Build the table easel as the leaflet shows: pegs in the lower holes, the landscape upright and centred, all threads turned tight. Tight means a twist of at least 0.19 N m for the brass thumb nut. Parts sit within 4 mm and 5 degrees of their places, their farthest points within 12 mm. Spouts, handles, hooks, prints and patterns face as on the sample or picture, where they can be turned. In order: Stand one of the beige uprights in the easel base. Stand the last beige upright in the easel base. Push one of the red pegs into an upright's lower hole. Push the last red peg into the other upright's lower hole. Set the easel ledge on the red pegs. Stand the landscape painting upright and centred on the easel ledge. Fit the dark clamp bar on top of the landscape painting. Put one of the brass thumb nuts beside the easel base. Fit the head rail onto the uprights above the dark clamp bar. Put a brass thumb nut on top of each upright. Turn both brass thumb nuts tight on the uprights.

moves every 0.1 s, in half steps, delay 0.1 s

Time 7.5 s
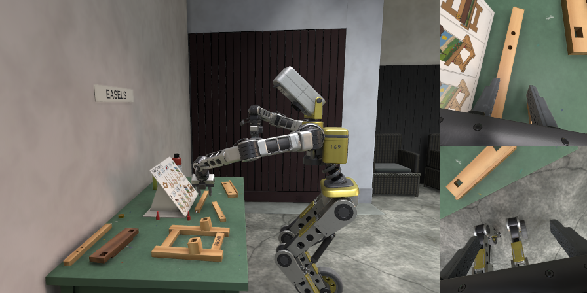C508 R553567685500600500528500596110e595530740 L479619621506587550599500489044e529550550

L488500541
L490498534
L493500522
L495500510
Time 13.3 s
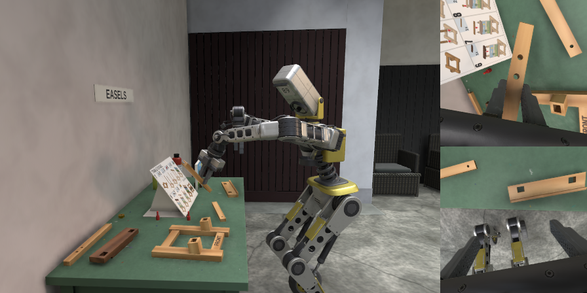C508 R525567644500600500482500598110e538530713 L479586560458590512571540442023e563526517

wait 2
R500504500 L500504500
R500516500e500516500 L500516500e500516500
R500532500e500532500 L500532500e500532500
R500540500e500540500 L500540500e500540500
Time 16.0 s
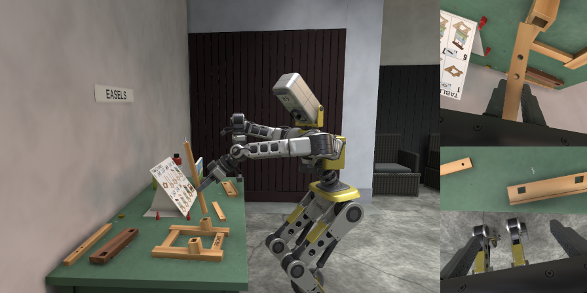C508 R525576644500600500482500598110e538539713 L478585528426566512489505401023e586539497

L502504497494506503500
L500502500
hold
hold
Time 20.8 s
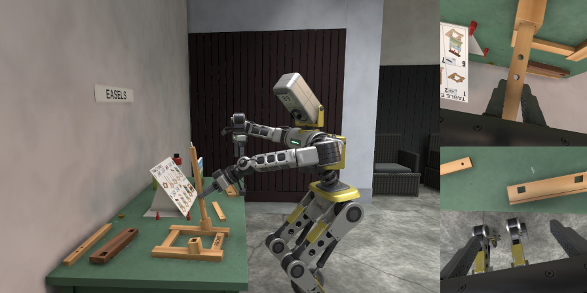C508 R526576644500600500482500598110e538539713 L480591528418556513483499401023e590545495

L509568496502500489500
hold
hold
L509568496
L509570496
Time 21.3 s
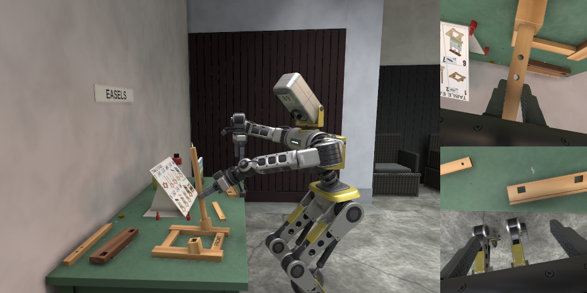C508 R526576644500600500482500598110e538539713 L480591528417555514483499402023e590546494

L509576496501498487500
L511580497
L512584495502500489500
L514588496
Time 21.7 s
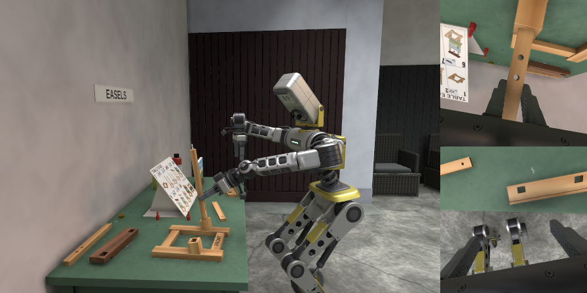C508 R526576644500600500482500598110e538539713 L480594528417554514483499401023e591548494

L515590495503500488500
L515590495501500487500
L514586496
L514578496
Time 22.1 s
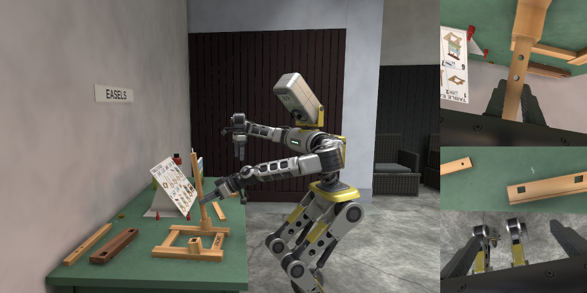C508 R526576644500600500482500598110e538539713 L480598527415551515482499402023e591551494

L514576496500498484500
hold
hold
hold
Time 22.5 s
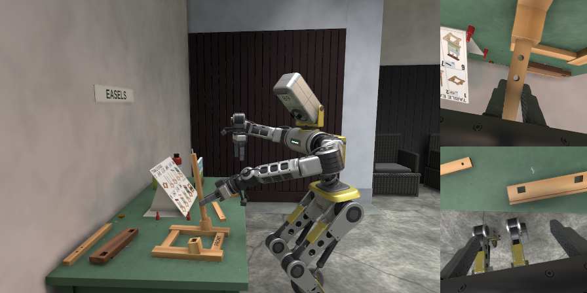C508 R526576644500600500482500598110e538539713 L480598527414550515483499402023e592552494

R494502506498502499468 L512572495
R496500519494506499500 L512568495500500484500
R496498539487512499500 L509558496501500487500e492496502
R495496557481520501500 L508546498502500489500e492494502
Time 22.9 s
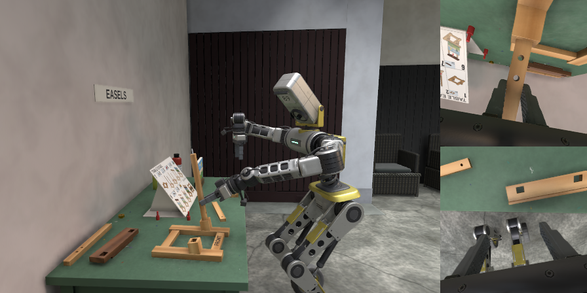C508 R526576648500600496485504599078e542541719 L480598527414550515483499402023e591551494

R495494576479526500500 L505532499501500491500e495496501
R494490589478530499500 L503520499501500494500e496500500
R493488595480536498500 L501512498502500497500
R492488597484540495500 L501506498502500497521
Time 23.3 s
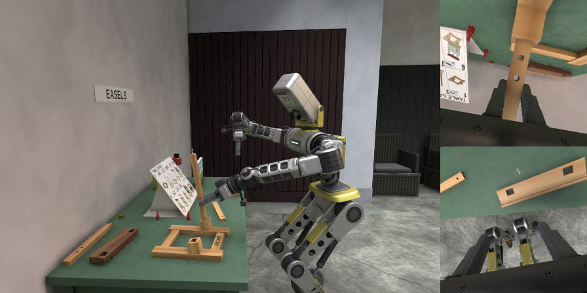C508 R525574665497598480506520598078e562546736 L480598527414550515482499402023e592551494

R492488597485542494500
R493488600488544493500 L501504498
R492488602492548493500 L503498499
R490488601495552493500 L510494499
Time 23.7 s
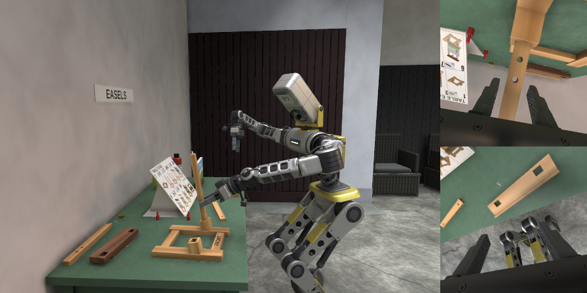C508 R523571687493596471538529588078e580548744 L481598527415551515483500402044e592550493

R488486600496554491500 L524482495501500498500
R489486602497556489500 L534468494500498496500
R489488602496556491500 L537454492501496487500
R488488600494554490500 L535444492500494479500
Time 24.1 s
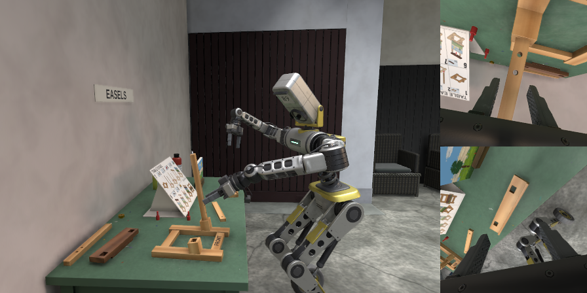C508 R521568709488595471572528564078e588549746 L486593526416553514484501401044e598546491

R491488587493548492500 L524436495500492472500
R493492572492540493500 L513434498500492465500
R494496550493526496500 L507428500502490462500
R496498530497514498500 L507428500501490463500e463448525
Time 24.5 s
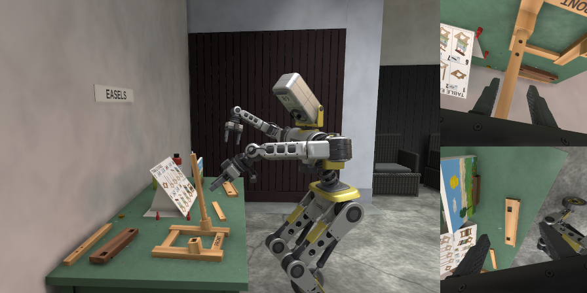C508 R519565727484594470590526534078e590549746 L491578525430570510490504401044e595537493

R497498512499506497500 L507436500498490467500e462446529
L504446500498490471500
L503462499500492479500
L503478499500496488500
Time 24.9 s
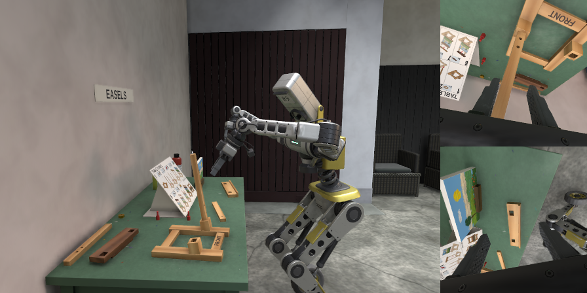C508 R519565730484594470592525530078e590549746 L492564525448586505500505400044e588527499

L503490499
hold
hold
hold
hold
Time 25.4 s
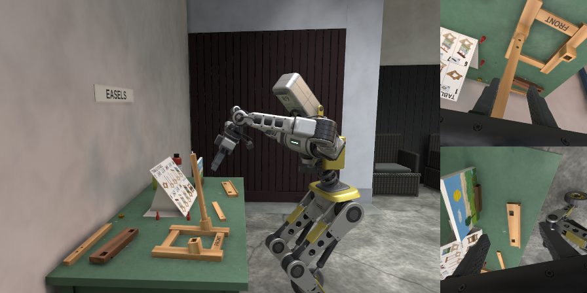C508 R519565730484594470592525530078e590549746 L493563525450586504500505400044e588527500

hold
L498502499
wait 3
B496500503
B486500514
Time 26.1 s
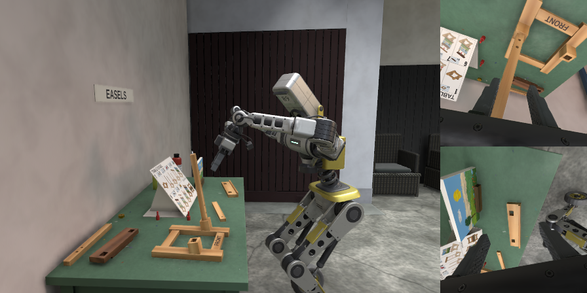C508 R519565730485594470592525530078e590549746 L493563524450587504501505400044e588527500

R502500501 L502500501 B471499529
R503498499 L505498499 B457498543
L506498499500500500500 B447498552
R501500498 L504498498 B443497557
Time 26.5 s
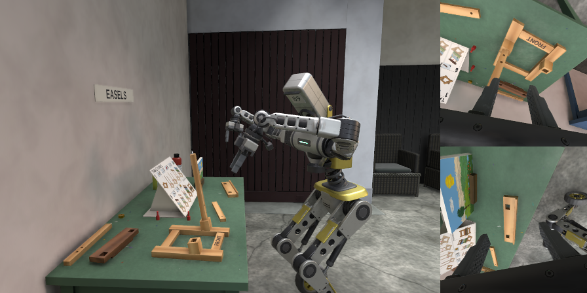C508 R523565721488594468588525541078e592549745 L522563514450587498512505401044e619527501

B443497557
B448497552
B457498543
B470499531
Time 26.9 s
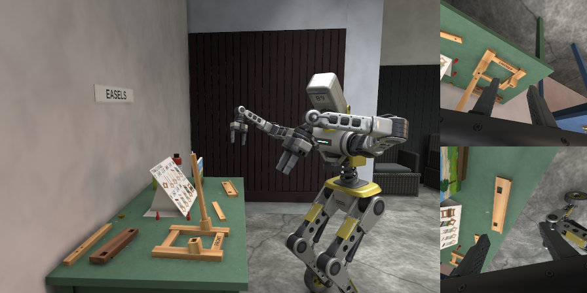C508 R530565710493594467580525554078e594549745 L563563505451586490528505404044e660527508

L496502501 B485500516
R499500501 L493502501 B499500506
B509500506
B518500513
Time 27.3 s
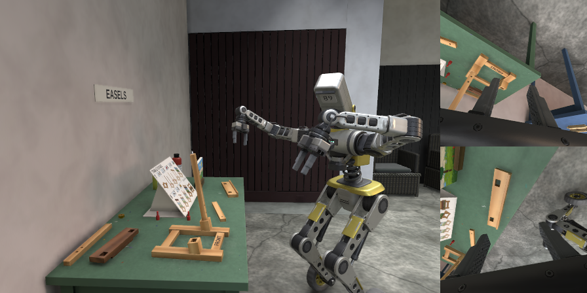C508 R530565706494594466578525557078e593549744 L569563503451587488531505405044e667527509

L501502499 B525501520
R497502497 B532501526
L502502499 B539501533
B546501538
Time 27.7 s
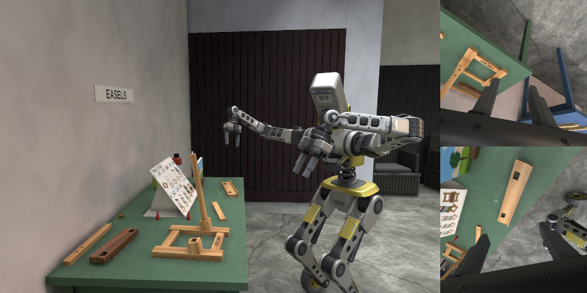C508 R513565689497594466573525563078e572549731 L568563489452587485539505408044e665527503

L500502497 B552502543
B557503547
R499500498 B561503551
B565503554
